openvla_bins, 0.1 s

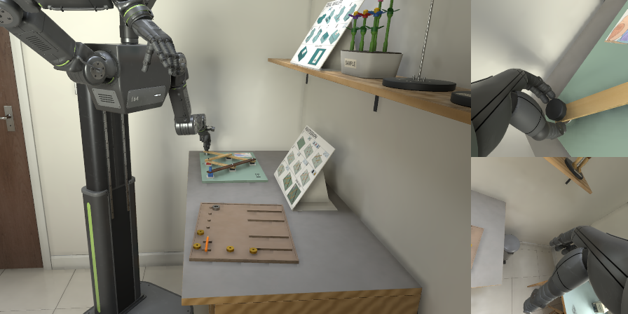R -182 -212 902, -3 95 30, 87 17 -46, 81, tips 13 -10 103, 18 89 104, 3 90 105, -11 90 102, -24 88 86. L -168 -59 2142, -2 95 30, -21 29 -93, 39, tips 13 -14 104, 20 -65 105, 6 -66 105, -8 -34 52, -18 -34 46. Base. Camera 657, 3 -95 -30

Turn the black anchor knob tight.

129 128 128 128 128 128 255 128 128 128 128 128 128 128 128 128 128 128 128 128 128 128 128 128 128 129 87 115 123 128 128 128 128 128 128 128 128 128 128 128 128 128 128 128 128 128 128
